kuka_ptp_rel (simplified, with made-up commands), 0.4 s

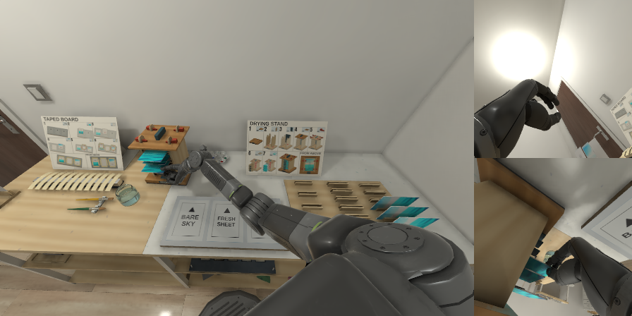R joints 43 1 -20 58 50 -58 139, 663 14 147, 61 79 0, -6 4 -100, 0, tips 14 39 124, 24 50 126, 5 52 124, -10 43 56, -21 40 53. L joints -5 21 33 77 -12 51 30, 438 533 204, 98 18 0, -3 15 -99, 13, tips 15 -33 124, 24 -61 126, 6 -61 125, -10 -40 66, -22 -39 60. Torso joints 393. Base. Head -29 42. Camera 65 -38 673, 65 -36 -67, -48 -88 0

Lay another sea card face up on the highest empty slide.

R: PTP_REL {A1 3.64, A2 -0.46, A3 1.79, A4 -8.33, A5 3.40, A6 1.65, A7 -6.27}
L: GRIP(12.8)
